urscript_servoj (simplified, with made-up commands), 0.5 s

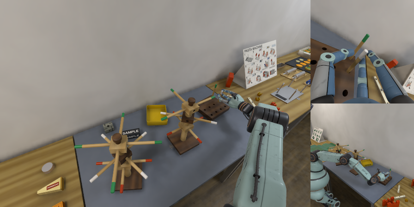R joints 62 78 50 111 67 -46, 512 -608 109, 99 -5 -12, -5 -100 8, 29, tips 0 -30 145, 14 13 156, -15 8 156. Torso joints 273. Base. Head -29 42. Camera 46 170 730, 65 -35 -67, -48 -88 0
servoj([1.0876, 1.3573, 0.8656, 1.9363, 1.1666, -0.8094])
rq_move(204)
set_thumb([0.000, -0.030, 0.145])
set_index([0.014, 0.013, 0.156])
set_middle([-0.015, 0.008, 0.156])
set_torso([0.273])
set_base([0.000, 0.000, 0.0000])
set_head([-0.4986, 0.7376])

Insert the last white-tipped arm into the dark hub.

rq_move(217)
set_thumb([0.000, -0.018, 0.148])
set_base([0.000, 0.000, 0.0002])
set_head([-0.4960, 0.7381])
